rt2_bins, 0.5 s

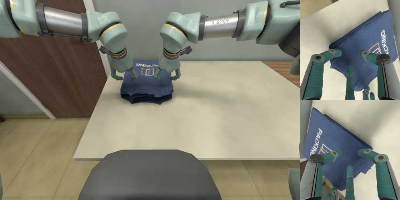R 582 -77 936, 45 0 -89, -89 1 -45, 47, tips 0 -31 146, 28 16 147, -27 15 147. L 582 110 936, 44 0 -90, 90 -1 44, 48, tips 0 32 146, 28 -16 146, -27 -16 147. Base. Head 0 45. Camera 107 0 1245, 70 0 -71, 0 -100 0

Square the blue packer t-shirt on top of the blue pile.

0 171 124 138 128 110 128 171 128 128 128 128 128 128 128 128 128 172 129 138 128 108 129 169 128 128 128 128 128 128 128 128 128 128 128 128 128 128
